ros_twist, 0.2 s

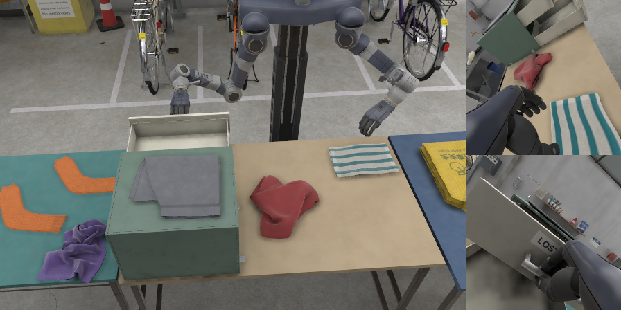R 365 -536 1016, 53 0 -85, 85 0 53, 0, tips 15 44 123, 21 52 125, 4 46 123, -13 49 121, -28 58 109. L 458 244 1002, -1 0 -100, -35 94 0, 60, tips 15 -10 125, 21 -84 126, 4 -84 125, -12 -86 122, -28 -87 109. Base. Camera 1739 -400 2181, -70 3 -71, 7 100 -2

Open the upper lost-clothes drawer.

right_twist: {linear: {x: -0.150, y: 0.002, z: 0.001}, angular: {x: 0.00, y: 0.00, z: 0.00}}
right_gripper: {position: 0.000}
right_thumb: {thumb_x: 0.001, thumb_y: -0.006, thumb_z: 0.005}
right_index: {index_x: 0.000, index_y: 0.000, index_z: 0.000}
right_middle: {middle_x: 0.000, middle_y: 0.000, middle_z: 0.000}
right_ring: {ring_x: 0.000, ring_y: 0.000, ring_z: 0.000}
right_little: {little_x: 0.000, little_y: 0.000, little_z: 0.000}
left_twist: {linear: {x: -0.001, y: 0.002, z: 0.000}, angular: {x: 0.00, y: 0.00, z: 0.00}}
left_gripper: {position: 0.060}
left_thumb: {thumb_x: 0.000, thumb_y: 0.000, thumb_z: 0.000}
left_index: {index_x: 0.000, index_y: 0.000, index_z: 0.000}
left_middle: {middle_x: 0.000, middle_y: 0.000, middle_z: 0.000}
left_ring: {ring_x: 0.000, ring_y: 0.000, ring_z: 0.000}
left_little: {little_x: 0.000, little_y: 0.000, little_z: 0.000}
cmd_vel: {linear: {x: 0.000, y: 0.000}, angular: {z: 0.00}}
